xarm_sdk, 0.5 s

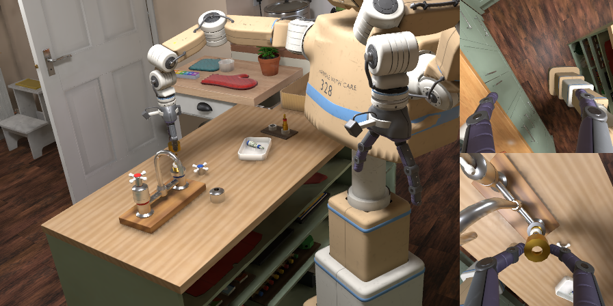R 403 -517 198, 0 0 -100, -26 -97 0, 35, tips 0 -25 145, 0 27 146. L 366 455 483, 2 0 -100, 0 -100 0, 126, tips 0 75 146, 0 -74 147. Base. Camera 991 1118 1015, -39 -80 -45, -87 48 -10
right.set_servo_cartesian([403.0, -517.4, 197.7, 179.8, 0.0, -15.1])
right.set_gripper_position(238)
right.move_thumb(0.0, -25.3, 145.4)
right.move_index(0.0, 26.7, 146.1)
left.set_servo_cartesian([366.2, 455.4, 483.1, -179.9, -1.4, 0.0])
left.set_gripper_position(850)
left.move_thumb(0.0, 74.5, 146.0)
left.move_index(0.0, -74.1, 146.5)
base.move(0.0, 0.0, 0.0)

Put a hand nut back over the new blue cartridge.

right.set_servo_cartesian([403.9, -516.8, 174.7, 179.8, 0.1, -15.1])
right.set_gripper_position(138)
right.move_thumb(0.0, 1.1, 134.7)
right.move_index(0.0, -11.3, 128.5)
left.set_servo_cartesian([366.3, 455.3, 483.1, -180.0, -1.4, 0.0])
